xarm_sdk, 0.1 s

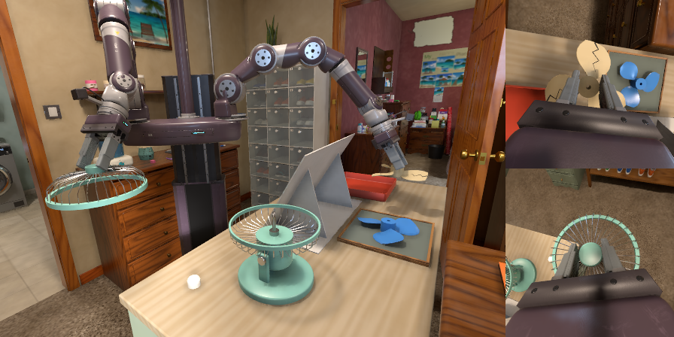R 466 -118 279, 62 -16 -77, -25 -97 0, 42. L 227 757 170, 34 37 -87, 74 -67 0, 38. Base. Camera 1057 235 407, -96 2 -26, 4 100 -5
right.set_servo_cartesian([466.1, -118.1, 279.1, -179.8, -40.0, -14.5])
right.set_gripper_position(378)
left.set_servo_cartesian([226.9, 757.5, 169.9, 179.7, -30.1, 48.1])
left.set_gripper_position(341)
base.move(0.0, 0.0, 0.0)

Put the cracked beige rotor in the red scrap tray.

right.set_servo_cartesian([466.2, -118.4, 279.2, -179.8, -40.0, -14.6])
right.set_gripper_position(287)
left.set_servo_cartesian([176.8, 780.6, 159.6, 180.2, -30.3, 53.4])
left.set_gripper_position(0)
base.move(-0.1, 0.0, 0.0)
